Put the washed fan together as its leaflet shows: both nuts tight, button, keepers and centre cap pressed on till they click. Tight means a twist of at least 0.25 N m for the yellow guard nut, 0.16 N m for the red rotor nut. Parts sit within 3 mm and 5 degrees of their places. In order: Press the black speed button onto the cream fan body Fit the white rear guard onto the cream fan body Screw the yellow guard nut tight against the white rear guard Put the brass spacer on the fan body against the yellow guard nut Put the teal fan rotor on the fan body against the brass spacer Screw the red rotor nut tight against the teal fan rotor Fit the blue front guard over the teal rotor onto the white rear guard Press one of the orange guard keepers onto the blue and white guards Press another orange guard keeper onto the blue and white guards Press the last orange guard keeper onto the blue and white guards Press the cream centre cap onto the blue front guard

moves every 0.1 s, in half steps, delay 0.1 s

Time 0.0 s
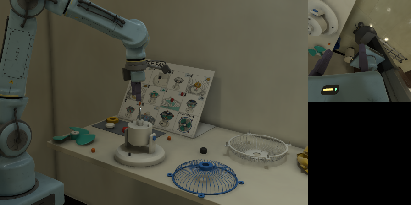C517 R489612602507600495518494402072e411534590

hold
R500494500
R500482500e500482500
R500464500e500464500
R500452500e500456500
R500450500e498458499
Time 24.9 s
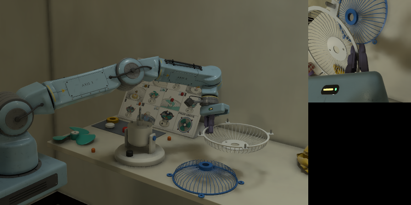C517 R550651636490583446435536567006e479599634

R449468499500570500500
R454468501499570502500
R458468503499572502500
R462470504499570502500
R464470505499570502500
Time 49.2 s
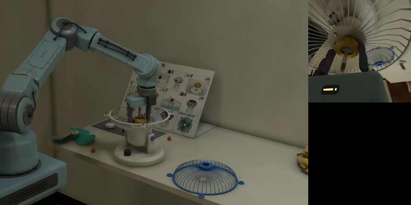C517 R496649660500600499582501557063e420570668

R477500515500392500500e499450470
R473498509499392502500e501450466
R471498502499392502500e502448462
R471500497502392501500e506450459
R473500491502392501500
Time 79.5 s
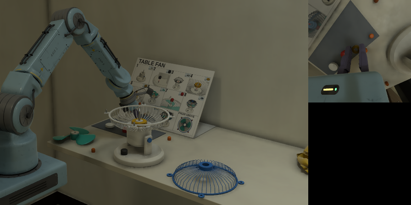C517 R490665704543589516535500406018e427559659

R500500500
hold
R500498500
R499492497
R496480494
R492462488
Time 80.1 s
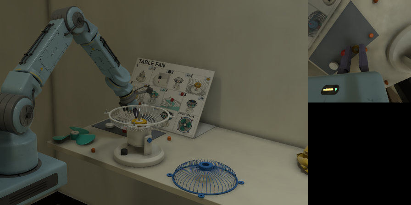C517 R489663704543589516535500406018e427559659

R488444480
R488426471500502500500
R487414463500504500500
R488412450500506500500
R491420436500508500500
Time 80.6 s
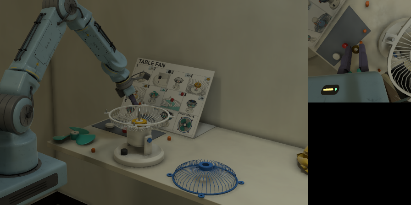C517 R486645696543589515533500406018e422546649

R495440421497510501500
R500456408497512501500e475454445
R503474400500516500500e476464452
R502486402500516500500e483470457
R503490406500516500500e488474461
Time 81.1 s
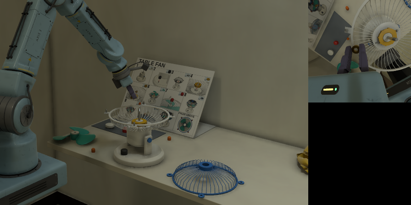C517 R485632673544589510522500403018e416532633

R502492419500516500500
R503496434498514499500
R503498449498510499500
R503498467500506500500
R502498479500504500500
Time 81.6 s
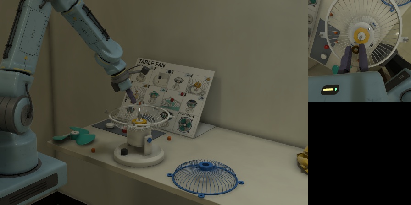C517 R485631654545589505511500401018e413527625

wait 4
R500500500
hold
hold
R508502501
R517504500
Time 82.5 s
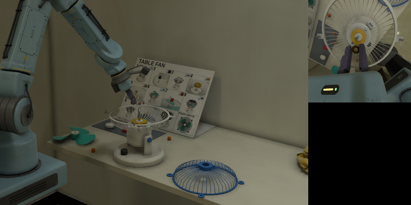C517 R486631653545589504510500400018e413526624

R525506501499498502500
R525508501
R519510501
R506514500
R502514501
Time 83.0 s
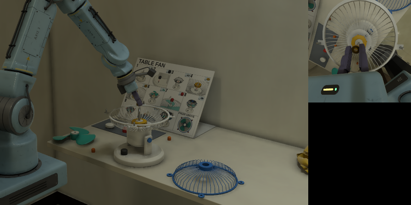C517 R491633653545589504511500401018e419528625

R500516500
R500520500
R500526500
R500536500
R500540500
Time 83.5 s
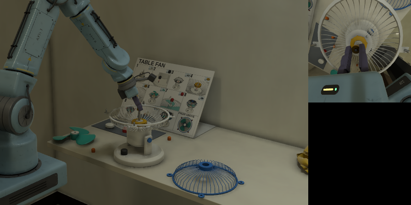C517 R491638653545589504510500401018e421530629

R500536500
R498528499
R498520499
R500514500
hold
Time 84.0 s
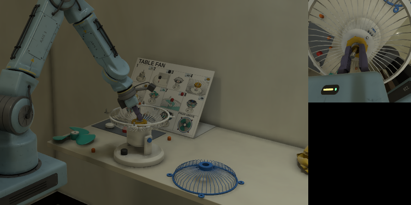C517 R491646653545589504511500401018e423535635

hold
R501500498500500500515
R500500496500500500512
hold
R501502498
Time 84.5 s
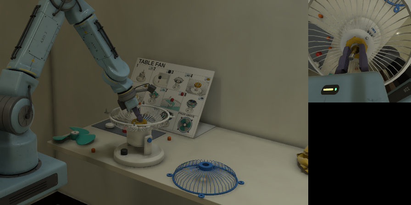C517 R491647653545589505511500401028e424535635

hold
hold
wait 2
R498492499
R494482500
R486466499
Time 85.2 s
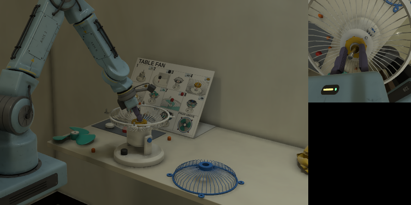C517 R491646652545589505510500401031e423535634

R482456497
R482456497
R482466502498500499500
R475478509498496499500
R464488520498492499500
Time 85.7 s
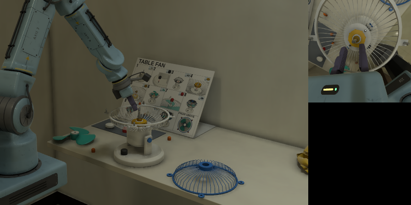C517 R486636652545589504511499401031e416529628

R448492533501488498500
R430496545501484498521
R419502552501480498500
R413510556501478496500
R416524555501478496500
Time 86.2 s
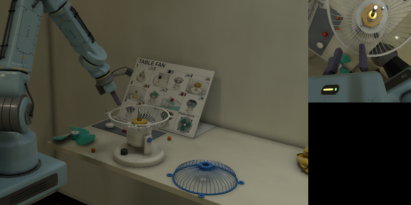C517 R469635663545588511525500403050e405527628

R414538554501478498500
R418550549501480498500
R422558544501482496500
R427562542501482496500
R427566542501482498500
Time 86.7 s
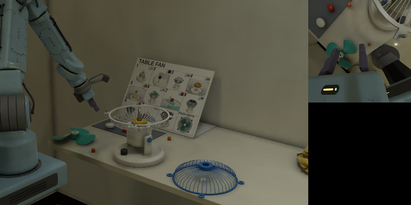C517 R447647677545587521543499410052e387534641

R430568541501482498500e441556552
R432564540501482498500e443556546
R438560536503484499500e443556540
R444552532503488499500e450550529
R455542525501490498500
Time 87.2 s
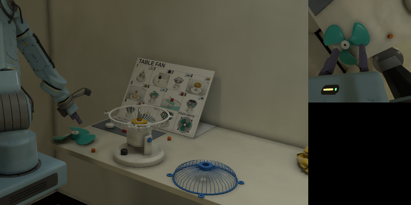C517 R429664687543586529556499417052e370549654

R464530520501492498500
R478520511502494501500
R486512507
R495506502500498500500
R497502501
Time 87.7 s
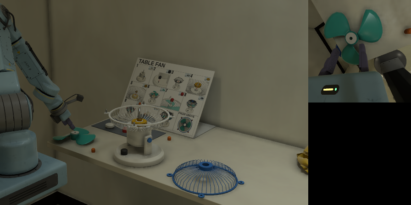C517 R422670692542585532561500421052e363557658

hold
hold
hold
R504504501
R509512506500502500500
R513524510500504500500
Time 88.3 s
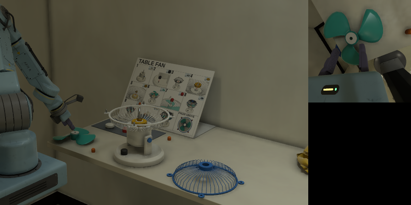C517 R423671692542585532561499421052e362558658

R518530514500506500500
R518530514
R517526511500504500500
R512520507
R507512505500500500492
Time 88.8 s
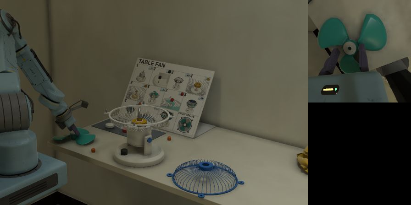C517 R427678695543585530558499418052e365565664

R500506504
R496502505
hold
hold
R500500500502500501460
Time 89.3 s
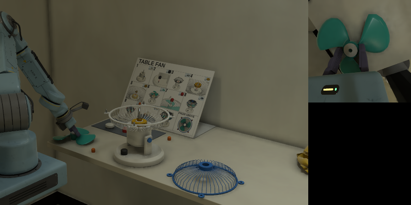C517 R427679696543585530558499418044e365567666

R500500500500500500460
R500500500500500500461
hold
hold
hold
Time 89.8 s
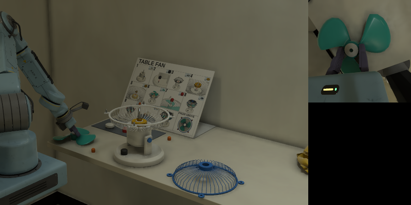C517 R427679696543585530558500418038e365567666

R502492501
R502482501
R503468499
R503458497
R511450494500502500500
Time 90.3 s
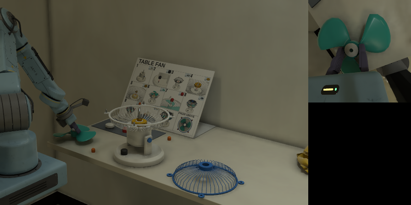C517 R428674696543585530558500418038e366563664

R519450490500504500500
R522454489500504500500
R517462490
R511476494500502500500
R506486496
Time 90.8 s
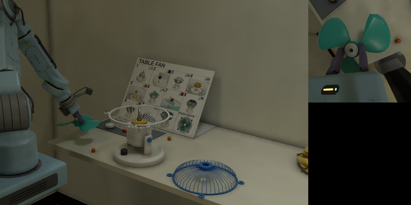C517 R432663693544585529556500417038e371552657

R503494499
hold
hold
R505490498
R510478496500502500500
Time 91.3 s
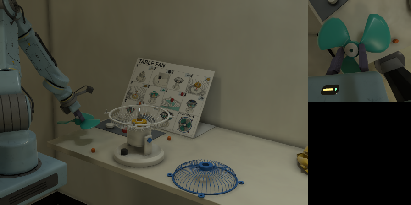C517 R433661693544585529556500417038e372550655

R520458488
R528440483500504500500
R539420477500506500500
R546410475500508500500
R556410468500510500500
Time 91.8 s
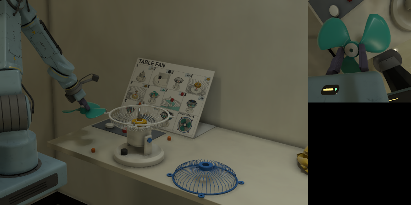C517 R440646689545585527553500415038e378539646

R563416461500512500500
R572432453498516499500
R580448446498518499500
R586466440500520500500e540484471
R591476435500524500500e539490483
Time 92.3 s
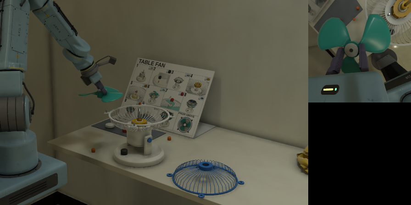C517 R459628676548585521540500409038e392526628

R589488434500526500500e542496491
R589494432501526498500
R581498438501522498500
R571500446500520500500
R559504455500516500500
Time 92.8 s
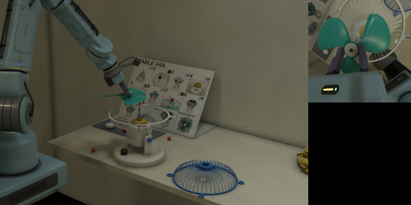C517 R482625658552585510519500402038e404525625

R545506464500512500500
R529504477498508499500
R519502486
R509500493500502500500
hold
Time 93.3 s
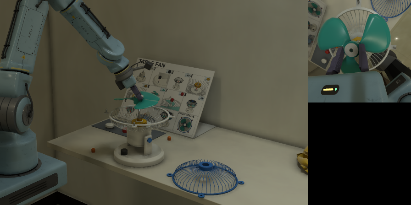C517 R491626651552585505511499401038e411526625

hold
hold
hold
R498508499
R499516497
R501518498
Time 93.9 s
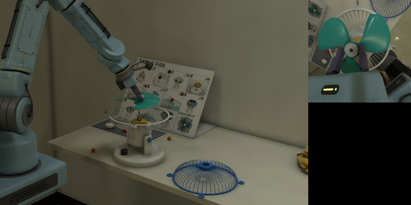C517 R491627651552585505510499401038e411526625

R500516500
R499514502
R500518500
R501526498
R500536500
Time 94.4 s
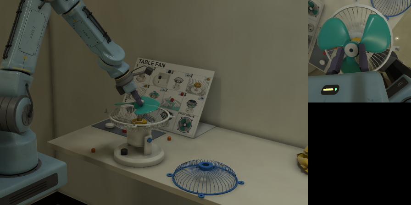C517 R491631651552585505510499401038e413528629

R500538500
R498532499
R498522499
R500514500
hold
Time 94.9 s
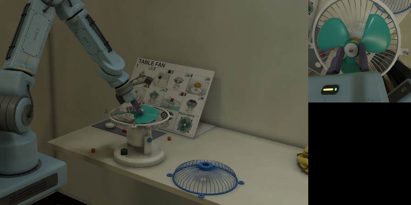C517 R491640651552585505510499401038e415533635

hold
R500500500
hold
R500500500500500500515
R501500498500500500512
R500500496
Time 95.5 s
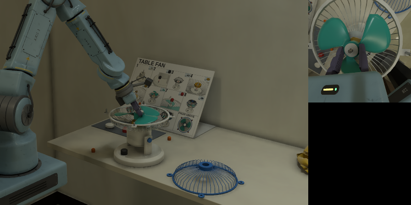C517 R491641651552585505510499401042e416533636

hold
hold
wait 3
R498492499
R494482500
R487468499
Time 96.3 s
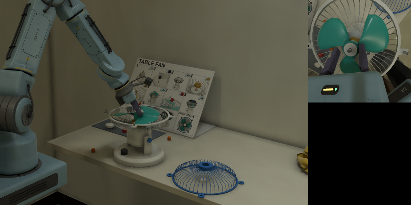C517 R491640650552585505510499401050e415533635

R485462500
R484468507499500502500
R486480518500498506500
R484488539500496511500
R481490559498496516491e514498491
